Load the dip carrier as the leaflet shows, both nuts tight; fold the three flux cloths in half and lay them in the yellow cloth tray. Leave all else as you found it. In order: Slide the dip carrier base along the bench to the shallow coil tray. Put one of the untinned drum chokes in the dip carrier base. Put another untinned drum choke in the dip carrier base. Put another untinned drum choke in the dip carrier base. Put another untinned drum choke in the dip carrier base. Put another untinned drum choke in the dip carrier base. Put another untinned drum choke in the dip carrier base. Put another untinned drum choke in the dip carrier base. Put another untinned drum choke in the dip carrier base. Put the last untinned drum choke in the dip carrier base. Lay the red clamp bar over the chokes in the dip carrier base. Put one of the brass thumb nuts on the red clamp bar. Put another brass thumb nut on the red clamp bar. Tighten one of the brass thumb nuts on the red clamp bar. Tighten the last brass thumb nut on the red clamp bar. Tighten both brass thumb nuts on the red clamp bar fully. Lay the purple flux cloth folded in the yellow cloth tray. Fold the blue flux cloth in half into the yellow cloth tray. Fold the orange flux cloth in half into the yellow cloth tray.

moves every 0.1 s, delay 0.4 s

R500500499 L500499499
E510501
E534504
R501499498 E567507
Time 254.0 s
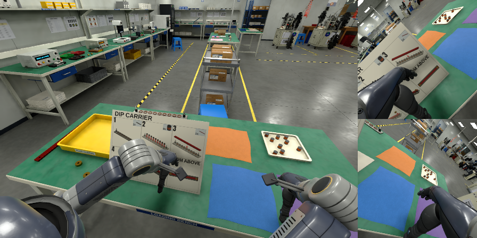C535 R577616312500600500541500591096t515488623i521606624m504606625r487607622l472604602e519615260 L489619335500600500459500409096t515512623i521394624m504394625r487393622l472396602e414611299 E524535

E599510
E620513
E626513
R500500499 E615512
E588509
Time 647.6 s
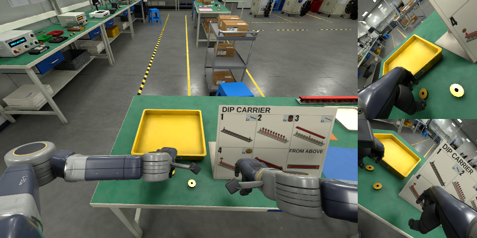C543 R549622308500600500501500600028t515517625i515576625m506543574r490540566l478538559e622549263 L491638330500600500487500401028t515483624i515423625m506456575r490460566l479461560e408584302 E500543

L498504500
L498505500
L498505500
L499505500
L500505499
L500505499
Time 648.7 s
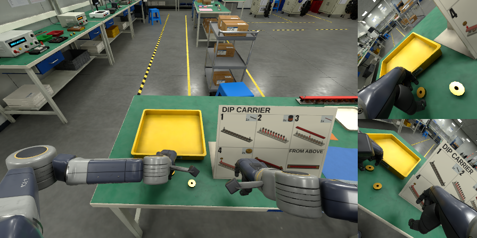C543 R549622308500600500501500600028t515517625i515576625m506543574r490540566l478538559e622549263 L490643331500600500487500401028t515483624i515423625m506456575r490460566l479461560e408586301 E500543

L500502499
hold
hold
Lt500499500i500501500
Lt500494500i500505500
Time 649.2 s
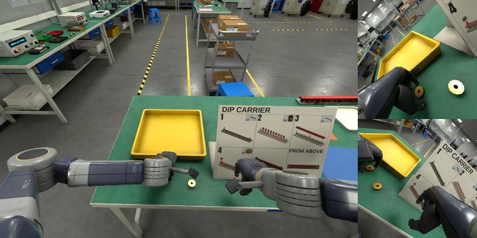C543 R549622308500600500501500600028t515517625i515576625m506543574r490540566l478538559e622549263 L490645331500600500487500401028t515483624i515423625m506456575r490460566l479461560e408587300 E500543

L499500499500500499500
Lt500495500i500505500
Lt500496500i500505500
Lt500496500i500505500
Lt500496500i500505500
Lt500496500i500505500
Lt500496500i499500500
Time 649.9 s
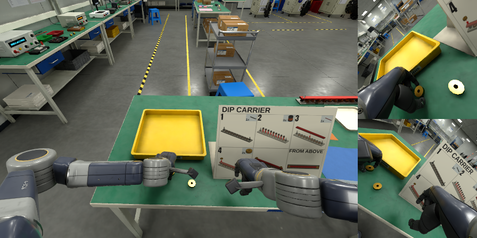C543 R549622308500600500501500600028t515517625i515576625m506543574r490540566l478538559e622549263 L490646331501600500487500401020t515477624i515428625m506456574r490460566l479461560e407588300 E500543

Lt500497499i500503499m500500499r500500499l500500499
Lt500493498i501508498m500500497r500500497l500500498
Lt500493498i501510498l501500497
Lt500492498m500500497r500500497
Lt501491498m500500497r500500497l501499497
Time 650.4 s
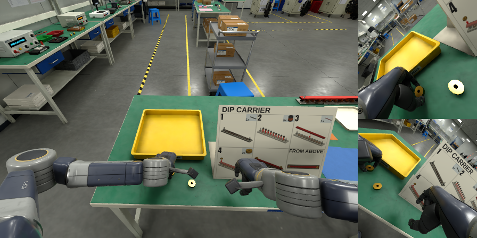C543 R549622308500600500501500600028t515517625i515576625m506543574r490540566l478538559e622549263 L490646331501600500487500401014t515473625i515433626m506456574r490460566l479461560e407588300 E500543

Lm500500497r500500497
Lm500500497r500500497l500500498
Lm500500497r500500497l500500498
hold
Lm500500497r500499497l500499498
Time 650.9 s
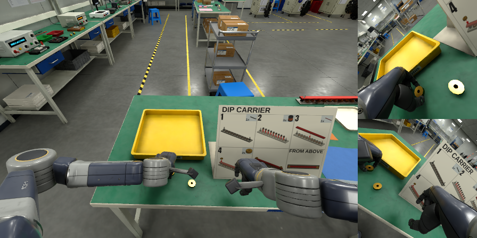C543 R549622308500600500501500600028t515517625i515576625m506543574r490540566l478538559e622549263 L490646331501600500487500401012t515473624i515434625m506456571r490460563l479461556e407588300 E500543

L500499499
L500495499m500500497l500499498
L500490499
L500485499m500499498r499499499l500499499e498491504
L499481499e498488505
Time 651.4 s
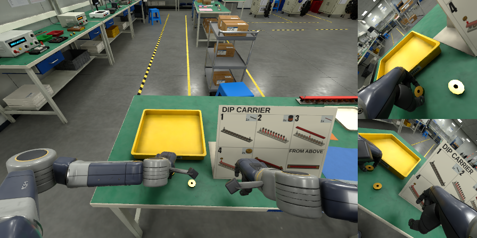C543 R549622308500600500501500600028t515517625i515576625m506543574r490540566l478538559e622549263 L490646331501600500487500401012t515473624i515434625m506456566r490459558l479460553e407588300 E500543

L493479497
L487480493r500498499
L480485490500499500500
L475489488500498500500
R496500500 L472491487500497500500e477492483
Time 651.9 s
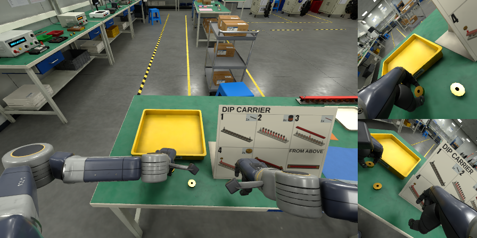C543 R549622308500600500501500600028t515517625i515576625m506543574r490540566l478538559e622549263 L490638330501600500487500401013t515473624i515434625m506455563r490458556l478458551e407584301 E500543

R492502501500499500500 L472491486
R488503502500498500500 L473492486500498501500
R484504503500498500500 L473492487500498501500
R481505504500497500500 L473491487500498500500
R478506505500496500500 L473491487499498500500e478488473
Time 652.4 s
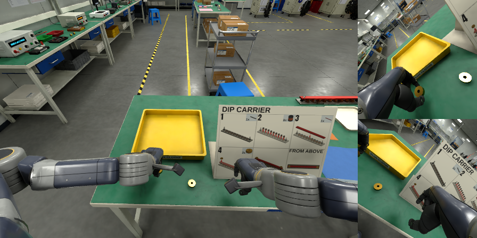C543 R548622309500600500500500600028t515517625i515576625m506543574r490540566l478538559e622549264 L478631325501600500491501400013t515473624i515434625m506455563r490457556l478458551e397580295 E500543

R476506506500496499500 L473491487499498500500e479486471
R476506506500497500500 L474491487500498500500e480487468
R476506505500497500500 L473491486500497500500e481488464
R476506505501496500500 L474491487e483486462
R476506505501496500500 L477492489500498500500
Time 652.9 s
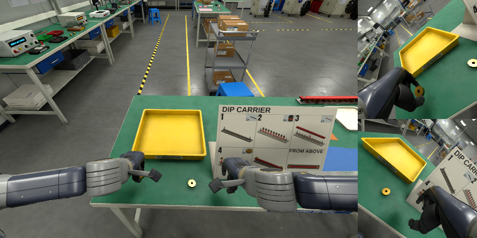C543 R538625311500600500495500600028t515517625i515576625m506543574r490540566l478538559e617555277 L463627318500600500494500400013t515473624i515434625m506455563r490457556l478458551e384576281 E500543

R476506505500497500500e479509523 L482494490
R477506506500497500500e477507521 L487495492500499501500
R477507506500496500500e480507518 L490496495
R478507505500496500500e480506516
R480508504500497500500
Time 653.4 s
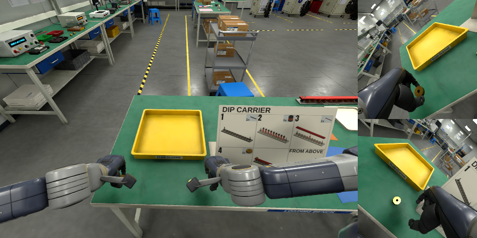C543 R524629315500600500488500599028t515517625i515576625m506543574r490540566l478538559e606562293 L449622312500600500498500400013t515473624i515434625m506455563r490457556l478458551e374569261 E500543

R488512502
R497515500
R501512499
R501508499
R500504499
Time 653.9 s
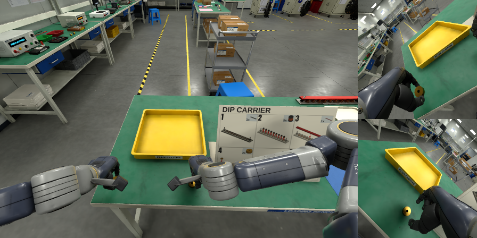C543 R512633318501600500482500598028t515517625i515576625m506543574r490540566l478538559e594566303 L446621310500600500499500400013t515473624i515434625m506455563r490457556l478458551e372566253 E500543

hold
R501500499
hold
hold
hold
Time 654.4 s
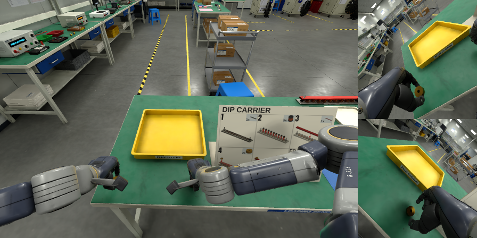C543 R512638318500600500482500598028t515517625i515576625m506543574r490540566l478538559e593570303 L446621310500600500499500400013t515473624i515434625m506455563r490457556l478458551e372566254 E500543

R500500500
R500502500501499500500
R500503500
R500504500500500501500
R499505500500500501500
R500505500
R500505499
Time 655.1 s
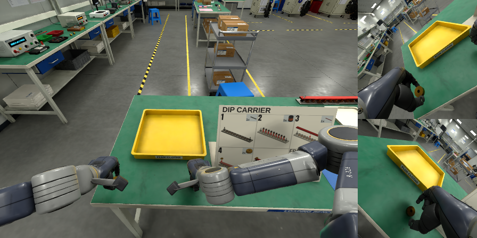C543 R512639319501600501481500598028t515517625i515576625m506543574r490540566l478538559e593570303 L446621310500600500499500400013t515473624i515434625m506455563r490457556l478458551e372566254 E500543

R501505499e499500501
R500505499
R500505499
R500505499 L500499499
R501505499
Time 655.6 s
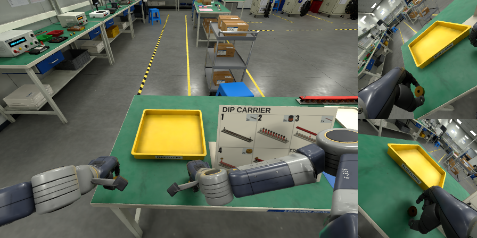C543 R512642319500600500481500598028t515517625i515576625m506543574r490540566l478538559e593572303 L446621310500600500499500400013t515473624i515434625m506455563r490457556l478458551e372566254 E500543

R501504499
R501503499
hold
R500500500
hold
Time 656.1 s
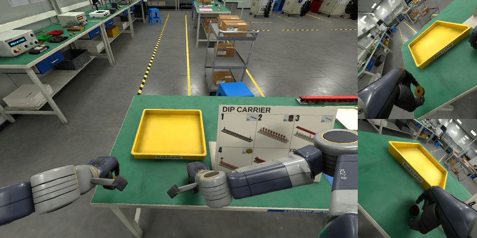C543 R512645319500600500481500598028t515517625i515576625m506543574r490540566l478538559e593573303 L446621310500600500499500400013t515473624i515434625m506455563r490457556l478458551e372566253 E500543

hold
Rt500506500i500495500
hold
Rt500506500i500495500
Rt500505500i500495500
Rt500505500i500495500
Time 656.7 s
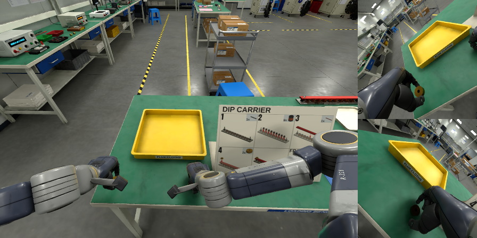C543 R512645319500600500481499598028t515517625i515576625m506543574r490540566l478538559e592574303 L446621310500600500499500400013t515473624i515434625m506455563r490457556l478458551e372566253 E500543

Rt500505500i500495500 Lt500492498
Rt500505500i500495500
Rt500501500i500499500
Rt500505499i500495499r500500499l501501500
Rt501509497i501491497m500500497r500500497l501501498
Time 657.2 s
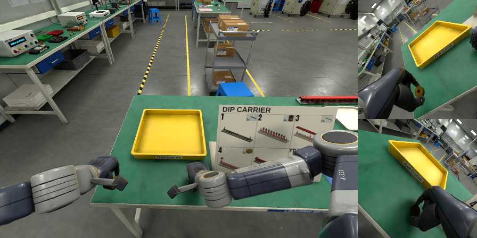C543 R512645319500600500481499598016t515525625i515569625m506543574r490540566l478538559e592574303 L446621310500600500499500400013t515473624i515434625m506455563r490457556l478458551e372566253 E500543

hold
Rt501510498i501490498m500500497r500500497l501500497
Rm500500497r500500497
Rm500500497r500500497l500500498
Rm500500497r500500497l500500498
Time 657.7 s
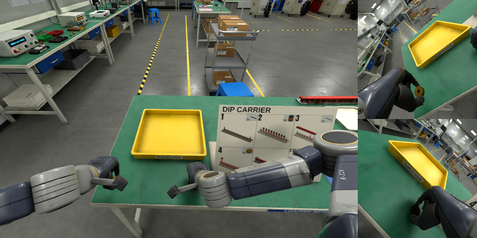C543 R512645319500600500481499598012t515528625i515567626m506543573r490540565l479539559e592574303 L446621310500600500499500400013t514473624i515434625m506455563r490457556l478458551e372566253 E500543

hold
R500500499m500500497r500500497l500501498
hold
R500499499m500500497r500501498l500501498
R501495498
R501491497
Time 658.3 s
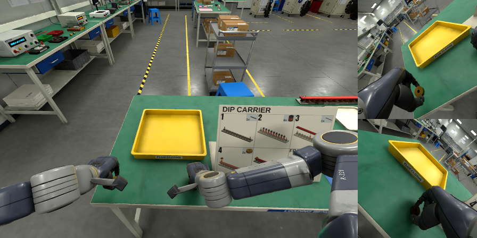C543 R512645319500600500481499598012t515528625i515566626m507543568r490540560l479539554e592574303 L446621310500600500499500400013t514473624i515434625m506455563r490457556l478458551e372566253 E500543

R500486496m500501499r499501499l500501499
R500481495e500489502
R501476494e500485502
R504474494499501500500t500509497m500501499r500501499e504483500
R514479494499503500500
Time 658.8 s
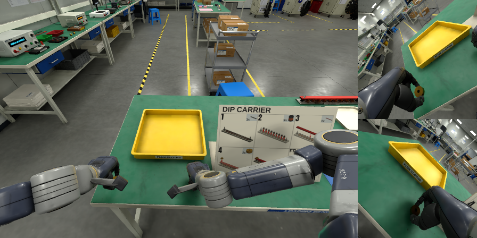C543 R512643318500600501481499598012t515528625i515566626m507543564r491541558l479541552e593573303 L446621310500600500499500400013t514473624i515434625m506455563r490457556l478458551e372566253 E500543

R524486493500504500500
R529489492500505500500
R529490493500505499500e525488480
R528490493500505499500e523485479
R527490493500505500500e524486475
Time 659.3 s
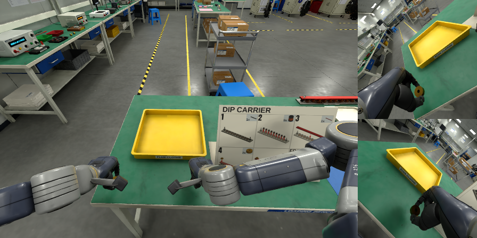C543 R514632316500600500483500599013t515528624i515566626m507545563r490542556l478542551e596566302 L446621310500600500499500400013t514473624i515434625m506455563r490457556l478458551e372566253 E500543

R527489493500505500500e524487471
R527489493500505500500e523486469
R524491493500504500500e519488470
R520493494500503500500e513488474
R515494496500502500500e509490480
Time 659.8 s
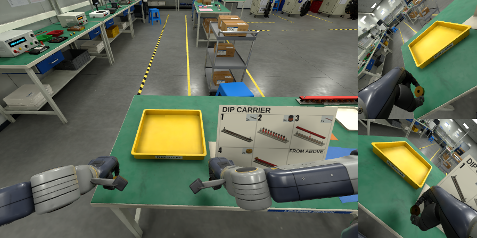C543 R530626312500600500493500600013t514528624i515566626m507545563r490542556l478542551e609560290 L446621310500600500499500400013t514473624i515434625m506455563r490457556l478458551e372566253 E500543

R510496497500502499500e506495488
R505498498e502498495
hold
hold
hold
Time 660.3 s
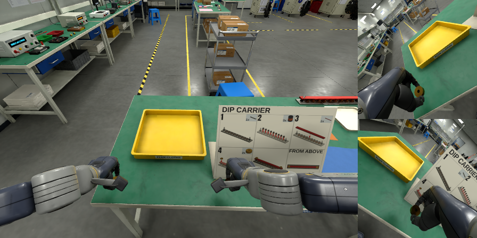C543 R542623309500600500500500600013t514528624i515566626m507545563r490542556l478542551e618554275 L446622310500600500499500400013t514473624i515434625m506455563r490457556l478458551e372567254 E500543

hold
B500497500
B500493500
B500487500
R502500499500500501500 B500482500
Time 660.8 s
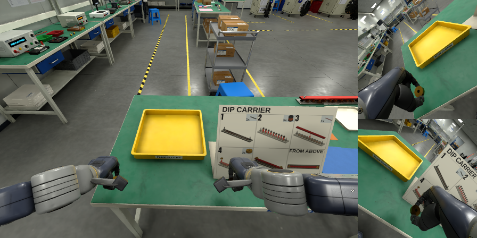C543 R543621309501600500501500600013t514528624i515566626m507545563r490542556l478542551e619553273 L446621310500600500499500400013t514473624i515434625m506455563r490457556l478458551e372566254 E500543

Lt502492498i502509497 B499477500
B499473500
B500468500
B500464500
B499459500
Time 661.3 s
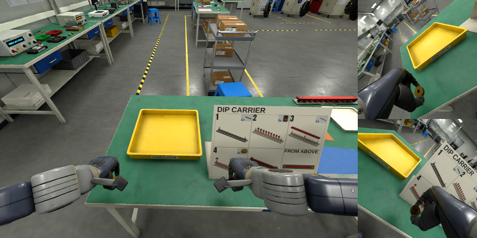C543 R543621309500600500501500600013t514528624i515566626m507545563r490542556l478542551e618553273 L446621310500600500499500400013t514473624i515434625m506455563r490457556l478458551e371566254 E500543

B499455500
B499451500
B499447500
B499444500
B499441500
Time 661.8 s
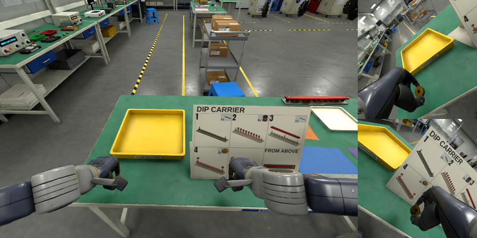C543 R543621309500600500501500600013t514528624i515566626m507545563r490542556l478542551e617553273 L446621310500600500499500400013t515473624i516435625m506455563r490457556l478458551e370566253 E500543

B499438500
B499435500
B499433500
Rt502509498r500501499 B499431500
B499430500
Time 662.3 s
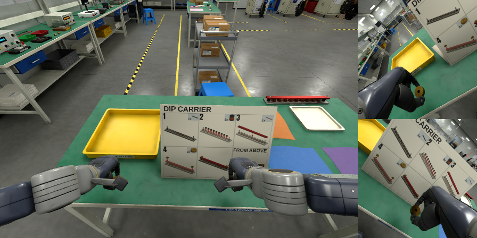C543 R543621309500600500501500600013t514528624i515566626m507545563r490542556l478542551e616553273 L446621310500600500499500400013t515473624i516435625m506455563r490457556l478458551e369566254 E500543

B499429500
Li500507498 B499428500
B499427500
B499426500
B499426500
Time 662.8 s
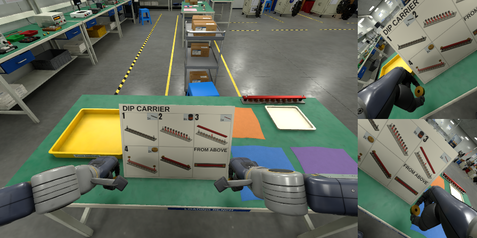C543 R543621309500600500501500600013t515528624i515566626m507545562r490543556l478542551e615553273 L446621310500600500499500400013t515473624i516435625m506455563r490457556l478458551e368566254 E500543

B499427500
B499429500
B499430500
B498431500
B498433500
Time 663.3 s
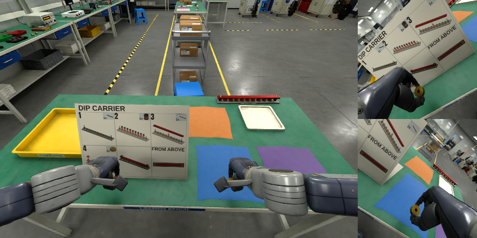C543 R543621309500600500501500600013t515528624i515566626m507545562r490543556l478542551e615553273 L446621310500600500499500400013t515473624i515434625m506455563r490457556l478458551e368566254 E500543

B499436500
B499438500
B499441500
B499444500
B500448500
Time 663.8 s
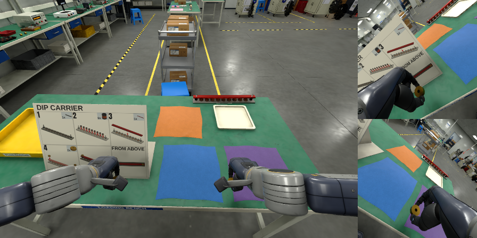C543 R543621309500600500501500600013t515528624i515566626m507545562r490543556l478542551e615553273 L445621310499600500499500400013t515473624i515434625m506455563r490457556l478458551e368566254 E500543

B500451500
L499500499 B499455500
Rt500509498i502490497 B499460500
R499499499 B499464500
B500468500
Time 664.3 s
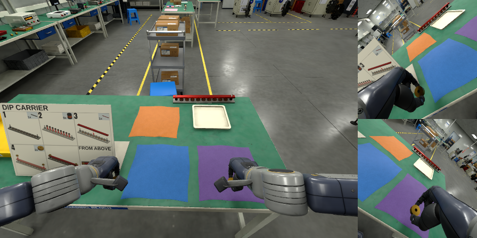C543 R543621309500600500501500600013t515528624i515566626m507545562r490543556l478542551e616553273 L445621310499600500499500400013t515473624i515434625m506455563r490457556l478458551e369566254 E500543

B500473500
B500478500
B499483500
B499488500
B500493500
